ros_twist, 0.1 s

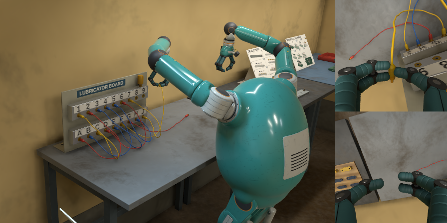R 452 -278 304, 5 0 -100, 1 100 0, 24, tips 0 -21 129, 12 20 130, -12 20 130. L 579 81 240, 11 -3 -99, 31 95 0, 5, tips 0 13 129, 12 -9 130, -12 -9 131. Base. Camera -936 1337 861, 70 -61 -36, -64 -76 5

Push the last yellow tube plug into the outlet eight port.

right_twist: {linear: {x: 0.000, y: 0.000, z: 0.000}, angular: {x: 0.00, y: 0.00, z: 0.00}}
right_gripper: {position: 0.024}
right_thumb: {thumb_x: 0.000, thumb_y: 0.000, thumb_z: 0.000}
right_index: {index_x: 0.000, index_y: 0.000, index_z: 0.000}
right_middle: {middle_x: 0.000, middle_y: 0.000, middle_z: 0.000}
left_twist: {linear: {x: -0.089, y: 0.227, z: 0.007}, angular: {x: -0.02, y: -0.20, z: 0.74}}
left_gripper: {position: 0.000}
left_thumb: {thumb_x: 0.000, thumb_y: 0.000, thumb_z: 0.000}
left_index: {index_x: 0.000, index_y: 0.000, index_z: 0.000}
left_middle: {middle_x: 0.000, middle_y: 0.000, middle_z: 0.000}
cmd_vel: {linear: {x: 0.000, y: 0.000}, angular: {z: 0.00}}
